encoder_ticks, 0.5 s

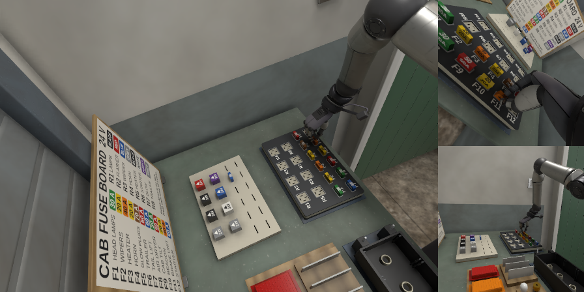R joints 146 52 -70 108 -89 53 23, 197 -505 57, 0 0 -100, 100 -4 0, 2, tips 13 28 105, 13 48 106, 6 37 53, -8 36 48. Torso joints 825. Base. Camera 563 -60 737, -7 -64 -77, -93 33 -19
3709,2641,1246,3279,1031,2654,2309,2,13,28,105,13,48,106,6,37,53,-8,36,48,825,0,0,2048

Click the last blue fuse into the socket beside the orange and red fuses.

3696,2570,1365,3254,1014,2564,2421,9,13,24,105,12,55,106,6,37,59,-8,33,54,826,0,0,2048
